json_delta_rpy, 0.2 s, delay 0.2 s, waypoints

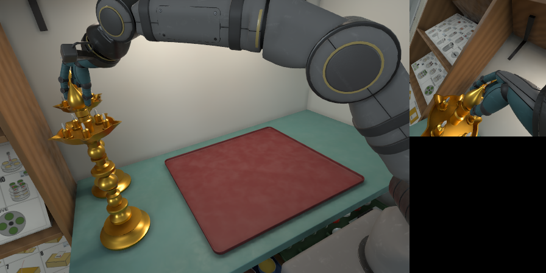R 503 456 1260, 21 35 -91, 85 39 35, 14, tips 0 19 105, 24 53 105, 6 37 59. Base. Camera -20 394 1378, 82 -33 -47, -42 -90 -10

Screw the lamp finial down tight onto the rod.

{"arm": {"position": {"x": -0.5, "y": 0.3, "z": 0.7}, "rotation": {"roll": 0.1, "pitch": -0.1, "yaw": 0.0}, "grip": 0.05, "thumb": {"thumb_x": 14.3, "thumb_y": 11.8, "thumb_z": -3.0}, "index": {"index_x": -8.7, "index_y": -9.0, "index_z": -3.9}, "middle": {"middle_x": 0.0, "middle_y": 0.0, "middle_z": -0.4}}, "base": {"forward": 0.0, "left": -0.9, "turn_left": 0.0}}
